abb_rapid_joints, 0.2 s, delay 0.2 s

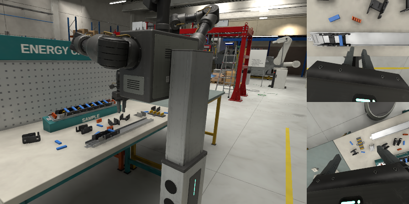R joints 5 133 5 122 -71 41 129, 325 -491 443, 0 0 -100, 0 100 0, 110. L joints 97 -10 -110 114 -70 -5 26, 360 -32 147, 7 -1 -100, -11 -99 0, 24. Torso joints 857. Base. Camera -505 712 476, 62 -75 -23, -76 -64 4
T_ROB_R: MoveAbsJ [5.1,133.4,4.6,122.3,-71.4,41.1,129.1], vmax, fine, tool0;
T_ROB_R: g_MoveTo 110.0;
T_ROB_L: MoveAbsJ [97.4,-10.1,-109.6,113.7,-69.9,-5.3,26.0], vmax, fine, tool0;
T_ROB_L: g_MoveTo 23.8;
Set_torso [857.5];
Set_base [0.0,0.0,0.0];

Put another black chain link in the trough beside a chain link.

T_ROB_R: MoveAbsJ [5.1,133.4,4.7,122.3,-71.4,41.1,129.1], vmax, fine, tool0;
T_ROB_L: MoveAbsJ [97.1,-7.4,-110.3,114.4,-69.7,-5.9,26.1], vmax, fine, tool0;
T_ROB_L: g_MoveTo 63.8;
